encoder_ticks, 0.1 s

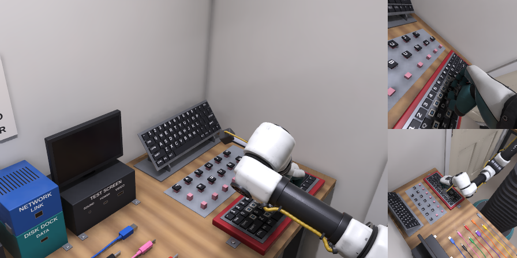R joints 8 13 96 -25 -102 85, 390 -412 830, 0 0 -100, -5 -100 0, 5, tips 18 32 107, 18 59 108, 7 45 67, -10 41 59, -21 41 53. Torso joints 377. Base. Camera 202 226 1360, 47 -73 -49, -82 -56 5
2141,2194,3135,1762,885,3020,5,18,32,107,18,59,108,7,45,67,-10,41,59,-21,41,53,377,0,0,2048

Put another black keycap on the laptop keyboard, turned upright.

2144,2193,3119,1761,877,3052,0,17,35,104,19,55,106,7,45,67,-10,42,59,-21,41,53,377,0,0,2048
